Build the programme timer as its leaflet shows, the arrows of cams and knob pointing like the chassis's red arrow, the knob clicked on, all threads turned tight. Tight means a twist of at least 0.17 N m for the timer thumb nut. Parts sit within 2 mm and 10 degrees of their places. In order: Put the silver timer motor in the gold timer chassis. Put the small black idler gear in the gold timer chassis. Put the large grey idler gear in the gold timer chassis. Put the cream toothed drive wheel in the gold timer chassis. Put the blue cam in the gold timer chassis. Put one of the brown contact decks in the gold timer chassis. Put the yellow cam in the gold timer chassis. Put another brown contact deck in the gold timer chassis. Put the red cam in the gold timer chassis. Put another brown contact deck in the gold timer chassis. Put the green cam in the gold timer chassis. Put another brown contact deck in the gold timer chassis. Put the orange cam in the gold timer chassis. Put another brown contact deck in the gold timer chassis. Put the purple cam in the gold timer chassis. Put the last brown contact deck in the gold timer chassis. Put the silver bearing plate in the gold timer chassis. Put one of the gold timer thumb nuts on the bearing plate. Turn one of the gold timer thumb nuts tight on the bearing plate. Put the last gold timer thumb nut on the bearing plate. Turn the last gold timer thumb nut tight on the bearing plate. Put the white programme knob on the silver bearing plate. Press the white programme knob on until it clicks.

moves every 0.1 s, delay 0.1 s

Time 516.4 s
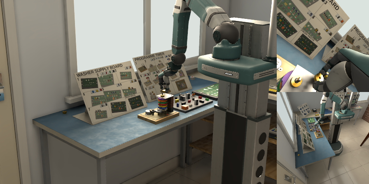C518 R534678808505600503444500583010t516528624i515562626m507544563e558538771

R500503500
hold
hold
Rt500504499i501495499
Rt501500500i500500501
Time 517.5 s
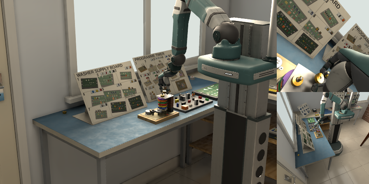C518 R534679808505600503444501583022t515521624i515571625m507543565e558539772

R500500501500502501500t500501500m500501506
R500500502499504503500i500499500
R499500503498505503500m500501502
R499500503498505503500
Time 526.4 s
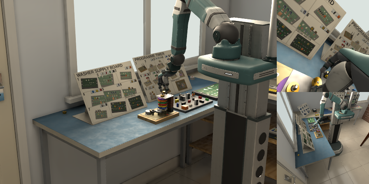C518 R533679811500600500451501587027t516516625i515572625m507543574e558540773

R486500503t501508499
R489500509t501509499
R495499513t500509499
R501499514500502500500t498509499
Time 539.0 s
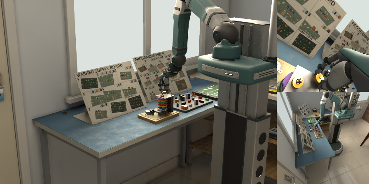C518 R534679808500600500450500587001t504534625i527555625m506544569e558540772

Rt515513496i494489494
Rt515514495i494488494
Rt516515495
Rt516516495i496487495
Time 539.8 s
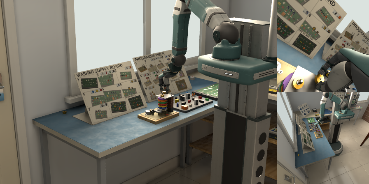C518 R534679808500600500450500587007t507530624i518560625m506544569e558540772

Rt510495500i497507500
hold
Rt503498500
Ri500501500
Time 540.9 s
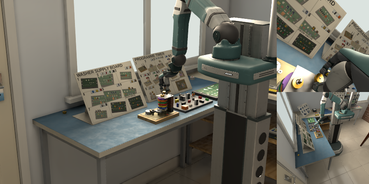C518 R534679808501600501450500586016t515525625i515569626m506544571e558540772

R502499501509480488500
R499499500511478488500m500500502
R498499498511479489500
R498499497511481490500m500499501
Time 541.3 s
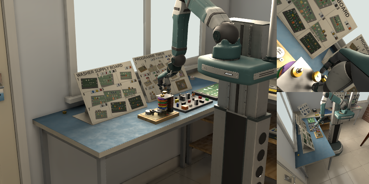C518 R535679809515597517427499568018t515524625i515570625m507544573e558539772

R499500498508487493500
R499500499
hold
hold
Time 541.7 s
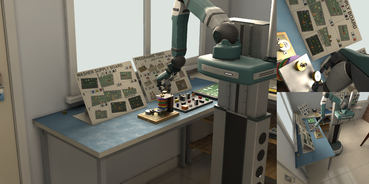C518 R535678809519594528417500556018t515524625i515570625m507543574e556540771

R500500500500500500500t503503500i501499500
Rt513513500i504491500
Rt513513500i505491500
Rt510511500i504491500
Rt509518496i502489498
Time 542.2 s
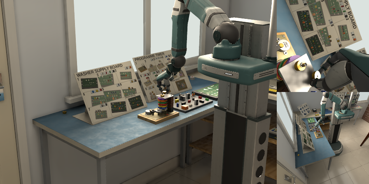C518 R535678809519594528417500556009t523530626i520563626m507543574e556540771

Rt507524493i502489498
Rt505526492i502487497
Rt502526492i500486496
Ri498483494
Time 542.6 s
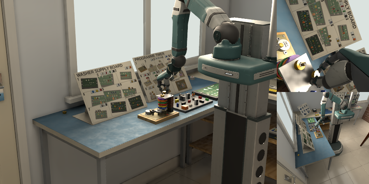C518 R535678809519594528417500556007t525532627i524563627m507543574e556540771

hold
Rt502525492
hold
R499501500499502501500
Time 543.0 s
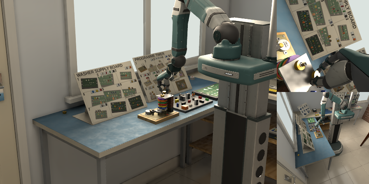C518 R535678809519594528417500556007t524531627i524562627m507543574e556540771

R500502502492513507500
R501503503485526514500
R502504503484532518500
R504504503485534519500
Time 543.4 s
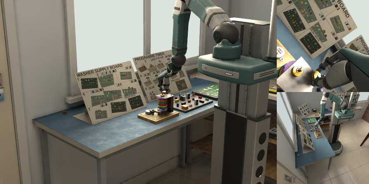C518 R535678809511599511434499575007t520531627i525562627m507543574e558539772

R505504502488534521500
R506504501491534522500
R506505499493532523500
R505506499496528521500
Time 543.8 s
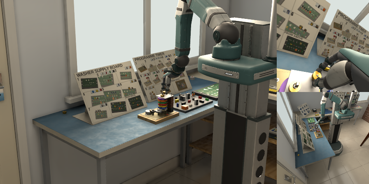C518 R536679808482598496477500597006t518532627i525563627m507543574e560540774

R503505500498517514500t511510496
hold
hold
Rt508515494
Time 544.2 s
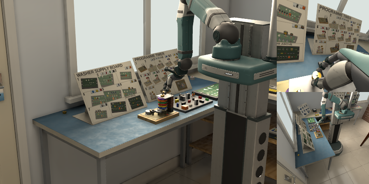C518 R537679808466594498497501600007t521531626i525562627m507543574e561543776

Rt507514496i498488496
R500501501t501505499i499496499
R500500501501499499500t499499500i500501500
R499500503502490492500t499497500i501503500
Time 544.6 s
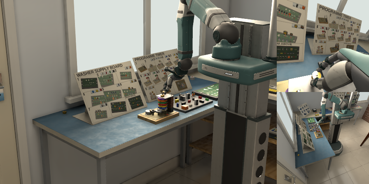C518 R537679808466594499497500600008t522530626i525563627m507543574e561543776

R497499504503480484500t499495500i501505500
R496499503505475480500t496490499i497510500
R496500502506473481500t492492498i494506499
R496500501507473482500t491494498i493502499
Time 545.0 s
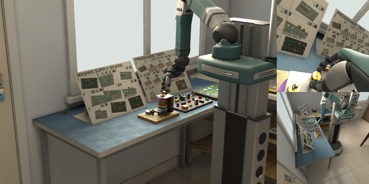C518 R536679809492600498463499593020t520522625i523571626m507543574e560540774

R496499499509473483500t492497498i494499499
R495498498511473485500t497502500i496499500
R496498498512474486500t500503501i497499500
R496499498513476487500t502504501
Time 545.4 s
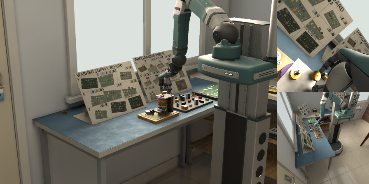C518 R536679809511599512434499575021t513520624i517570626m507543574e559539772

R497500497512479489500
R498500498507488494500
R499500499503496498500
hold
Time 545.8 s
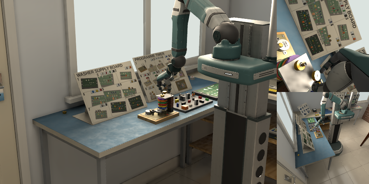C518 R535678809519594529418500557018t515524625i515570626m507543574e556540772

R500500500
Rt508507500i504495500
Rt513513500i505490499
Rt511513500i504489499
Rt508512499i502489498
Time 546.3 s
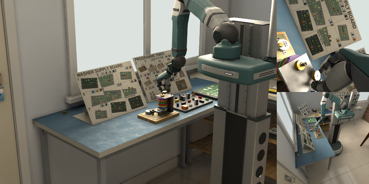C518 R535678809519594529417499556011t522529625i519565626m507543574e556540772

Rt508518497i502490499
Rt506523494i502489498
Rt503526492i501488497
Rt502524492i500485495
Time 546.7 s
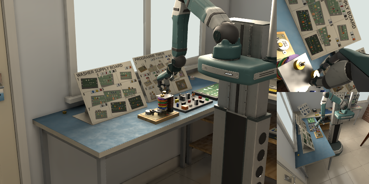C518 R535678809519594529417499556007t525531627i523563627m507543574e557540772

Rt502523493
Rt502523493
hold
hold
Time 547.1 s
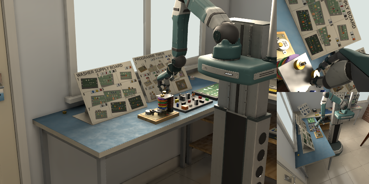C518 R535678809519594529417499556007t524531627i526563627m507543574e557540772

R499503501491513507500
R500504502483526514500
R502504502482533518500
R504504502485534519500
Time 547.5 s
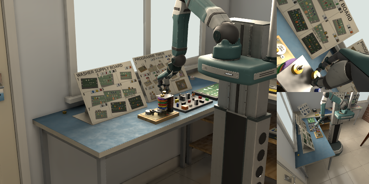C518 R535678809514598515429499570006t520531627i526562627m507543574e558539772

R505504501488534521500
R505505500491534522500
R505505499493532523500
R505506498496527521500t513507497
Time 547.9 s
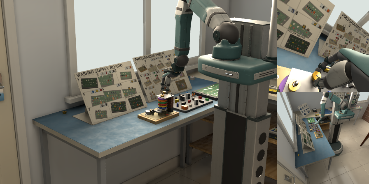C518 R536679809486599496471500596005t516533627i527562627m507543574e560540774

R503506500498517514500t514507497
Rt514507496
Rt513511495
Ri496486495
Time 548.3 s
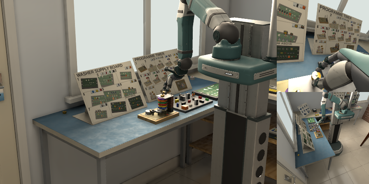C518 R537679808466594498496501600007t520531626i527562627m507543574e561543776

Rt509512496i496487496
R499500500500500500500t509512496
Rt508512495i497487496
hold
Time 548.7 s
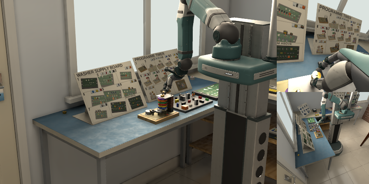C518 R537680808466594498496501600008t524530625i526562627m507543574e561543776

hold
Rt506512495
Rt507511495i497488496
Rt504505499i499495499
Rt500500501i500501500
R497499501501493494500t499498500i500503500
R495499502502482486500t500496500i501504500
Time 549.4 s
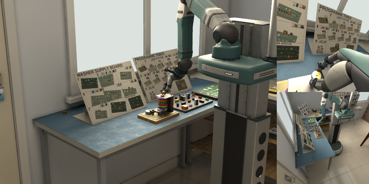C518 R537680808466594498496501600010t525528625i527562627m507543574e561543776

R495498503504476481500t496493499i499509499
R495498502505474481500t493494500i494507500
R495498501507473482500t493497500i491504499
R495499499508473483500t494501500
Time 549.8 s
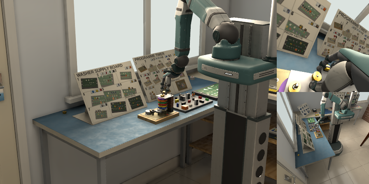C518 R536679809490599497466500594019t522523624i526570626m507543574e560540774

R496499498510473485500i494499499
R496499498512474486500
R496499498513475487500t499501500i497499500
R497499497513477488500
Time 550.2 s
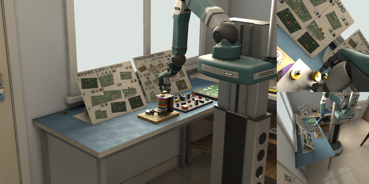C518 R535679809512599512432499574019t516523624i517570625m507543574e558539772

R498499497509485492500
hold
hold
R500501500500500500500t503502500i502500500
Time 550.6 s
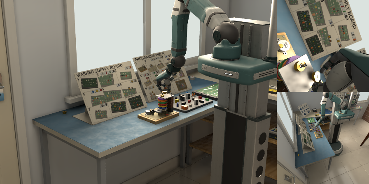C518 R535678809519594528417500556018t515524624i515570626m507543574e556540771

Rt513512501i505492501
Ri504490500
Rt509511500i504489499
Rt509517497i501487497
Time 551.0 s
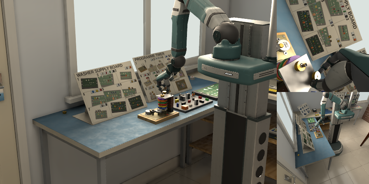C518 R535678809519594528417500556010t523529626i520564626m507543574e556540771

R499501500t507524493i501485496
Rt505526492i500484494
Rt503526492i500483494
Rt502526492
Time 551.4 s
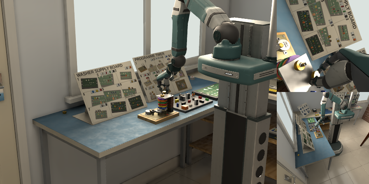C518 R535678809519594528417500556007t525531627i523562626m507543574e556540771

hold
hold
R500502501492513507500
R501503503485527514500
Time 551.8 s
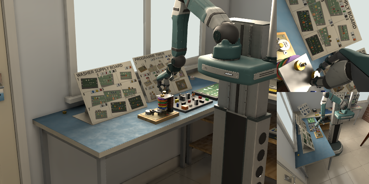C518 R535678809519594527418500558007t523531627i525562626m507543574e556540771

R503504503483533518500
R504504502485534519500
R505504501488535521500
R506504500491535523500
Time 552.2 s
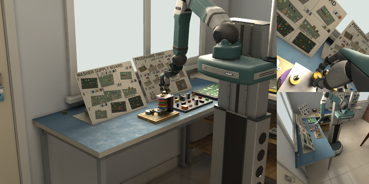C518 R536679809499600500454500589006t518531627i526562626m507543574e559539773

R506505499494532523500
R505506499496527521500t512508497
R503505500498517514500t512509496
hold
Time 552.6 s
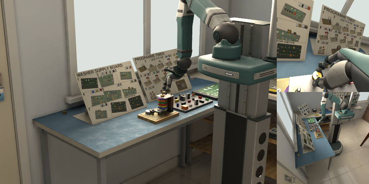C518 R537679808468595498494500600006t519532627i526563627m507543574e561542775

Rt510514495
Rt509521493
Rt507518495i497487496
R501502501t502506499i499495499
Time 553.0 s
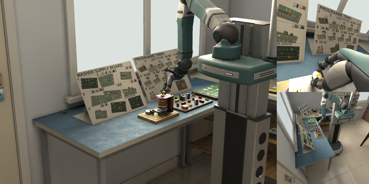C518 R537680808466594499496500600007t522531626i526562627m507543574e561543776

R501501502500499499500t499498500i500501500
R499500503501490491500t499496500i501502500
R497500504503480484500t499494500i501504500
R497500503505475481500t496490499i497510499
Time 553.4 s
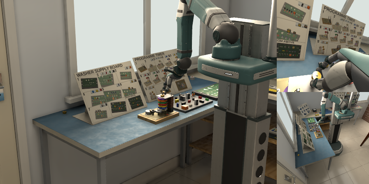C518 R537679808474597497487500599011t523528626i526564627m507543574e561542775

R497500502506474481500t492492498i492506499
R496500501507473482500t490493498i493503499
R496500500509473483500t490497498i494499499
R496499499511473484500t496501499
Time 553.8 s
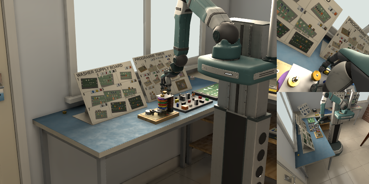C518 R536679809502600501450500587022t516520624i519571626m507543574e560540773

R496498498512474486500t500503501i497499500
R496499497513476487500t503504501i498500500
R497499497512479489500
R498500498508488494500
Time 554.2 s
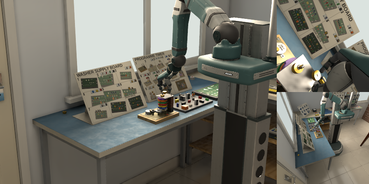C518 R535679809519595525420500560019t515523624i516570626m507543574e557540772

R499500499503496498500
R500500500
R500499500500500500500
hold
R499499500
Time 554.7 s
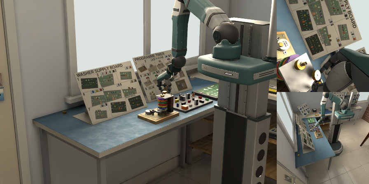C518 R535678809519594529418500557018t515524624i516570625m507543574e556540772

R498499499499500500500
hold
hold
hold
Rt508507500i504495500
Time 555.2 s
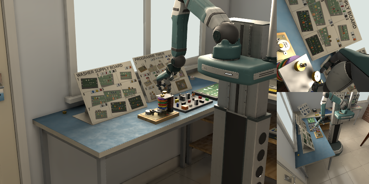C518 R535678809519594528418500557018t515524624i516570625m507543574e556540771

Rt513512500i505491500
Rt511513500i504490500
Rt508513499i502490499
R499500500t507516497i501489498
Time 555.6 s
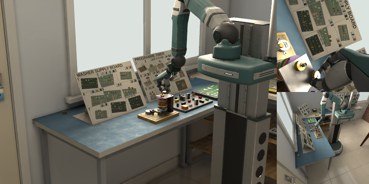C518 R535678809519594528418500557009t525530626i521564626m507543574e556540771

Rt505521495i502487497
Rt502525493i501485496
Rt502526492i499483494
Rt502526492
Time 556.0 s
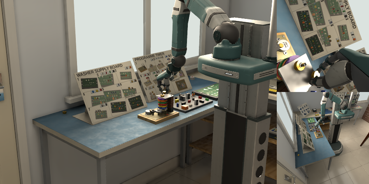C518 R535678809519594528417500557007t525531627i525563627m507543574e556540771

Rt502526492
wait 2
R500503503493513507500
R502504504485526514500
R503504504484533518500
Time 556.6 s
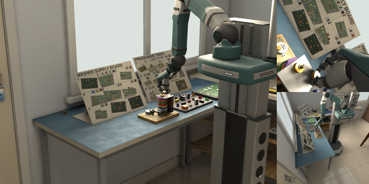C518 R535678809516597519425499566007t522531627i525562627m507543574e557540772

R505504504486534519500
R506504503488534521500
R506505502490534522500
R506505500493532523500
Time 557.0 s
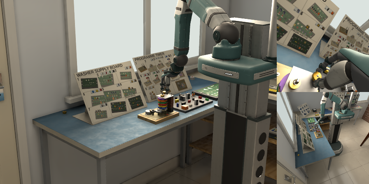C518 R536679809486599496471500596005t515533627i525562627m507543574e560540774

R505505499496527521500t513507497
R503505500499517514500t514506497
R501505501500507506500t515506497
Rt515510496
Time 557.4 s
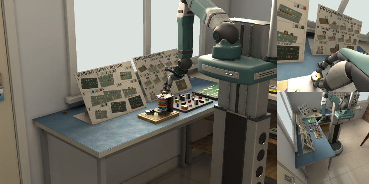C518 R537679808466594499496500600005t516532626i525561626m507543574e561543776

Ri497485495
hold
Rt512512496
R499500500500500500500
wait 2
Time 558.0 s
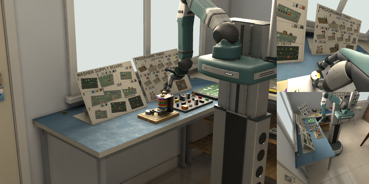C518 R537679808466594498496500600006t519531625i525561627m507543574e561543776

Rt511512495
hold
Rt507511496i497487495
Rt504505499i498494498
Rt500500501i500501500
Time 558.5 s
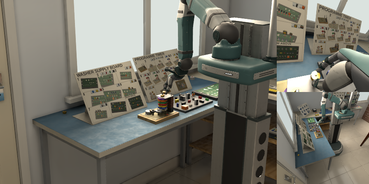C518 R537679808466594499496500600007t519531625i525561626m507543574e561543776

Rt501498500i501503500
Rt501496500i501504500
Rt500492499i498508499
Rt498493499i493507499
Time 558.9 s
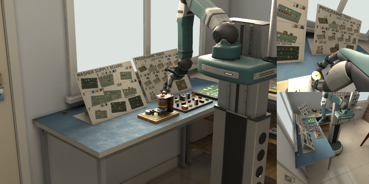C518 R537679808466594499496500600012t519528625i526565626m507543574e561543776

Rt497497499i492503499
hold
R500494500t498502500i496498500
R501486500
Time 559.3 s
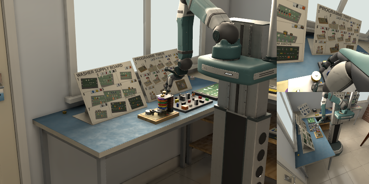C518 R537679808466594499497500600018t516523624i518570625m507543574e561543776

R500486500i498499500
hold
R500499500
hold
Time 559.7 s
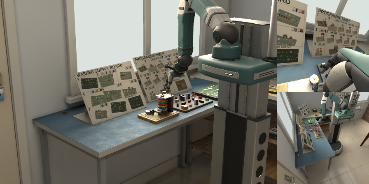C518 R537675808466594499497500600017t515525624i515569625m507543574e562539774

R500500500t500498500i500502500
Rt500486500i500514500
Rt500474500i500526500
Rt500468499i500532499
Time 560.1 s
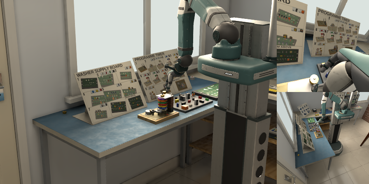C518 R537675808466594499497500600035t515513625i515582626m507543574e562539774

Rt500475498i500523498
Ri500512498
hold
hold
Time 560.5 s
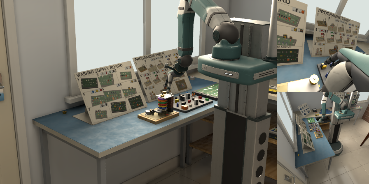C518 R537675808466594499497500600070t515489623i515605624m507543574e562539774

hold
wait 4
R493491496500496498500t500508502i500492502
R485484491500490495500t500517502i500482502
R477483484501484492500t500516501
